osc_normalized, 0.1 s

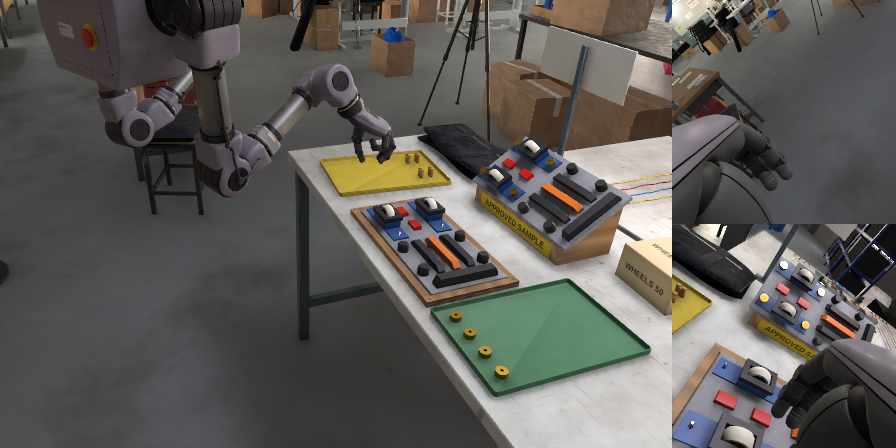R 440 -307 212, 0 0 -100, 78 -63 0, 29, tips 15 25 124, 22 69 125, 5 69 125, -11 40 66, -27 38 60. L 442 303 217, 0 0 -100, -79 -61 0, 60, tips 15 -9 124, 24 -84 125, 5 -84 125, -11 -40 66, -27 -38 60. Base. Camera -609 -1061 773, 67 55 -50, 64 -76 2

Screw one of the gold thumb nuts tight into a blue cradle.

[-0.048, -0.132, -0.022, 0.003, -0.001, -0.091, 0.32, 0.000, 0.000, 0.000, 0.000, 0.000, 0.000, 0.000, 0.000, 0.000, 0.000, 0.000, 0.000, 0.000, 0.000, 0.000, 0.000, 0.000, 0.000, 0.000, 0.000, 0.000, -0.24, 0.000, 0.000, 0.000, 0.000, 0.000, 0.000, 0.000, 0.000, 0.000, 0.000, 0.000, 0.000, 0.000, 0.000, 0.000, 0.000, 0.000, 0.000]
